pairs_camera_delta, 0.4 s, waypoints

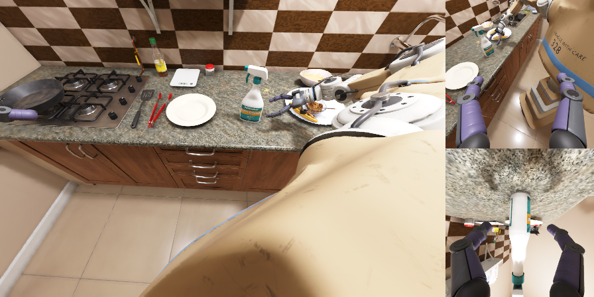R 228 -195 706, -80 14 59, -28 77 -56, 100, tips 0 -59 146, 0 58 147. L -266 5 176, 81 4 59, 37 74 -56, 126, tips 0 75 146, 0 -74 147. Camera 554, 0 -59 -81

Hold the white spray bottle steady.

R: position x=-52 y=+0 z=+27 rotation rx=+0.0 ry=+0.0 rz=+0.0 grip=-14 thumb thumb_x=+0 thumb_y=+10 thumb_z=+0 index index_x=+0 index_y=-6 index_z=+0 | L: position x=+0 y=+0 z=+0 rotation rx=+0.1 ry=+0.0 rz=+0.0
